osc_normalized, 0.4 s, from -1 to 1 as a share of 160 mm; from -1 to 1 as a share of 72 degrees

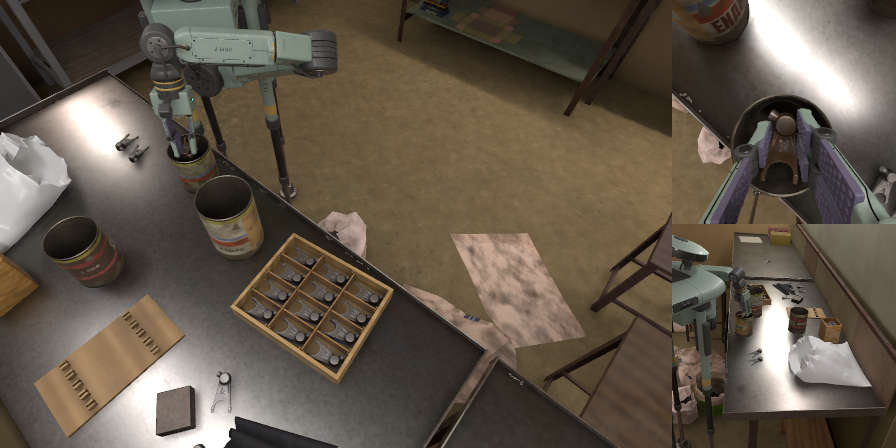R 505 -47 142, 27 -5 -96, -3 -100 4, 25. Base. Camera 1266 256 840, -57 6 -82, 11 99 -1

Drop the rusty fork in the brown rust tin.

[0.003, 0.001, -0.208, 0.004, 0.020, 0.000, 0.86, 0.000, 0.000, 0.000]
